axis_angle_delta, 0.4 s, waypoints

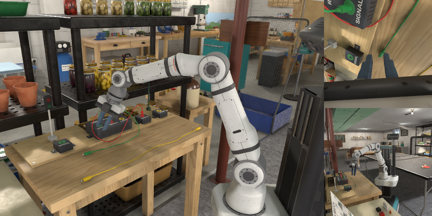R 647 -183 115, 41 4 -91, -86 35 -37, 22. Base. Camera 406 851 592, -1 -94 -35, -100 0 3

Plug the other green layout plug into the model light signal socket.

position: 0.7 1.8 -2.6; rotation: 0.78 -0.13 -0.61 26.6
